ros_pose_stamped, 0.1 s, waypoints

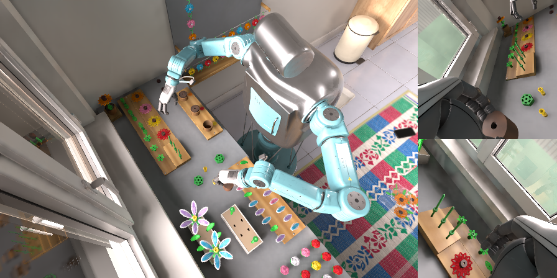R 470 -308 202, -1 0 -100, 97 24 -1, 52, tips 15 13 125, 24 80 125, 7 81 125. L 487 183 271, 0 0 -100, -67 74 0, 37, tips 16 -20 125, 24 -72 126, 6 -71 125. Base. Camera 705 420 1248, -24 -40 -88, -82 57 -3
right_pose: {position: {x: 0.4699, y: -0.3078, z: 0.2017}, orientation: {x: -0.615, y: -0.788, z: 0.000, w: 0.004}}
right_gripper: {position: 0.0517}
right_thumb: {thumb_x: 0.0149, thumb_y: 0.0134, thumb_z: 0.1247}
right_index: {index_x: 0.0243, index_y: 0.0795, index_z: 0.1253}
right_middle: {middle_x: 0.0066, middle_y: 0.0806, middle_z: 0.1254}
left_pose: {position: {x: 0.4867, y: 0.1828, z: 0.2705}, orientation: {x: -0.362, y: 0.932, z: 0.001, w: 0.002}}
left_gripper: {position: 0.0373}
left_thumb: {thumb_x: 0.0161, thumb_y: -0.0195, thumb_z: 0.1246}
left_index: {index_x: 0.0239, index_y: -0.0722, index_z: 0.1256}
left_middle: {middle_x: 0.0057, middle_y: -0.0715, middle_z: 0.1251}
base: {forward: 0.0000, left: 0.0000, turn_left: 0.000}

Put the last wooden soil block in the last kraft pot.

right_pose: {position: {x: 0.4700, y: -0.3076, z: 0.2022}, orientation: {x: -0.614, y: -0.790, z: 0.000, w: 0.003}}
right_gripper: {position: 0.0516}
right_thumb: {thumb_x: 0.0150, thumb_y: 0.0127, thumb_z: 0.1247}
right_index: {index_x: 0.0242, index_y: 0.0798, index_z: 0.1253}
right_middle: {middle_x: 0.0066, middle_y: 0.0804, middle_z: 0.1253}
left_pose: {position: {x: 0.4571, y: 0.1103, z: 0.2535}, orientation: {x: -0.333, y: 0.943, z: 0.002, w: -0.001}}
left_gripper: {position: 0.0230}
left_thumb: {thumb_x: 0.0173, thumb_y: -0.0332, thumb_z: 0.1224}
left_index: {index_x: 0.0231, index_y: -0.0647, index_z: 0.1242}
left_middle: {middle_x: 0.0056, middle_y: -0.0664, middle_z: 0.1238}
base: {forward: -0.0001, left: 0.0003, turn_left: 0.000}
